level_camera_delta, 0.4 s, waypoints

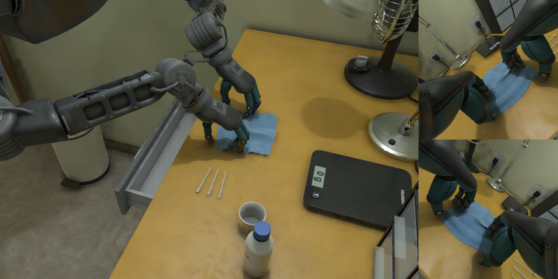R 35 646 639, 1 100 2, 99 -1 -11, 47, tips 15 15 124, 21 78 125, 4 77 125, -13 79 122. L 72 646 754, 0 100 -2, -89 1 46, 35, tips 15 -26 124, 21 -75 125, 4 -76 125, -12 -71 122. Base. Camera 1561, 0 71 70, 100 0 0

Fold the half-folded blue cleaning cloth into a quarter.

R499491500500500501501t500500500i500500500m500502501r500500500 L499490501500500500502t500501500i500500500m500500500r500499500
